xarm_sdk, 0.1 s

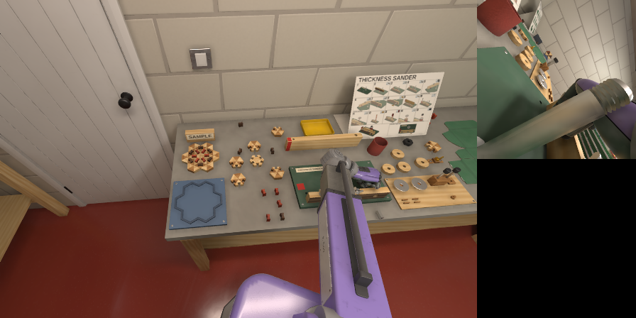R 630 -168 45, -19 -53 -82, 32 -83 46, 0, tips 15 36 121, 16 62 122, 7 32 72, -8 29 65, -17 31 57. Base. Camera 26 196 831, 57 20 -80, 33 -94 0
arm.set_servo_cartesian([630.2, -167.6, 44.6, 150.9, 19.4, 10.9])
arm.set_gripper_position(0)
arm.move_thumb(14.8, 36.5, 120.8)
arm.move_index(16.4, 61.8, 122.1)
arm.move_middle(6.7, 31.6, 71.9)
arm.move_ring(-7.9, 28.6, 65.2)
arm.move_little(-17.0, 31.1, 56.7)
base.move(0.0, 0.0, 0.0)

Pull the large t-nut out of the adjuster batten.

arm.set_servo_cartesian([630.6, -169.4, 40.9, 153.0, 19.8, 12.0])
arm.move_thumb(18.3, 56.4, 110.8)
arm.move_index(18.9, 41.8, 115.1)
arm.move_middle(6.7, 31.5, 70.5)
arm.move_ring(-7.9, 28.7, 62.0)
arm.move_little(-15.9, 30.9, 56.0)
base.move(-0.1, 0.0, 0.0)
